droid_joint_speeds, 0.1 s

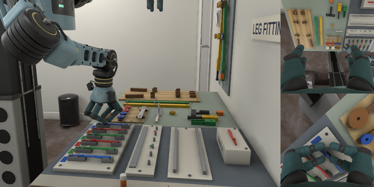R joints 38 44 -86 118 45 -78 26, 273 -108 12, -6 5 -100, 62 78 0, 8, tips 19 -12 109, 19 12 109, -19 12 109, -19 -12 109. L joints 114 39 -92 102 -69 99 -25, 434 125 409, 0 0 -100, 0 -100 0, 112, tips 19 66 131, 19 -66 131, -19 -66 131, -19 66 131. Torso joints 800. Base. Camera 515 -957 316, -13 97 -23, 99 13 -1

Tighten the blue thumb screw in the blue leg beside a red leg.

[0.46, -0.02, -0.47, -0.01, 0.21, 0.03, -1.97, 0.93, 0.000, 0.000, 0.000, 0.000, 0.000, 0.000, 0.000, 0.000, 0.000, 0.000, 0.000, 0.000, 0.00, 0.00, 0.00, 0.00, 0.00, 0.00, 0.00, 0.00, 0.000, 0.000, 0.000, 0.000, 0.000, 0.000, 0.000, 0.000, 0.000, 0.000, 0.000, 0.000, -0.002, 0.000, 0.000, 0.00]
